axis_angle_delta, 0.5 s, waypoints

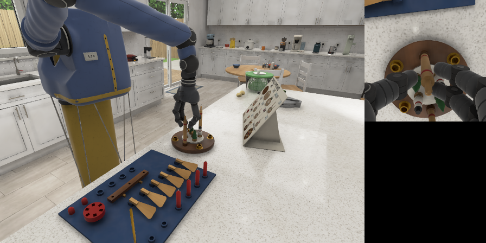R 714 82 135, -4 1 -100, -100 1 4, 18, tips 0 -21 176, 15 21 178, -15 18 177. Base. Camera 1274 -556 530, -62 67 -42, 73 68 0

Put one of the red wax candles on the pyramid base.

position: 0.0 -0.1 2.4; gripper: 1.9; thumb: 0.0 -0.1 0.0; index: 0.0 0.0 0.0; middle: 0.0 0.3 0.0
base: 0.0 0.0 0.0
